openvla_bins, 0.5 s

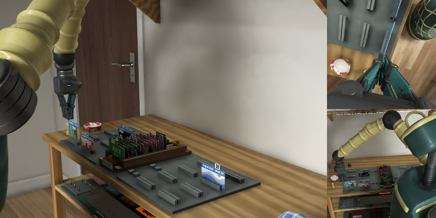R -370 20 1763, 2 97 23, -83 14 -54, 0. Camera 541, -2 -97 -24

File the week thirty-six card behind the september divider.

167 77 96 130 128 129 0
